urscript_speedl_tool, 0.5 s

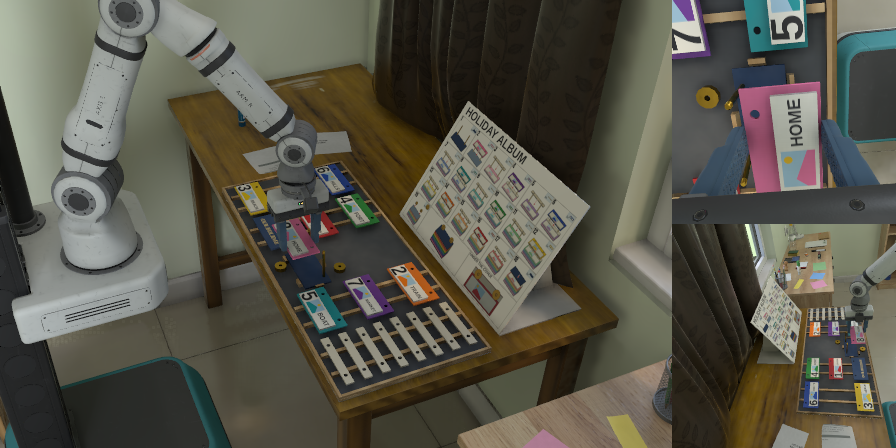R -66 1006 1278, 0 100 0, -92 0 -40, 57. Camera 1112, 0 60 80, 100 -1 0

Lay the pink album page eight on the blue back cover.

speedl(in_tool([0.001, -0.037, 0.013, 0.00, 0.00, 0.00]), a=5)
rq_move(157)
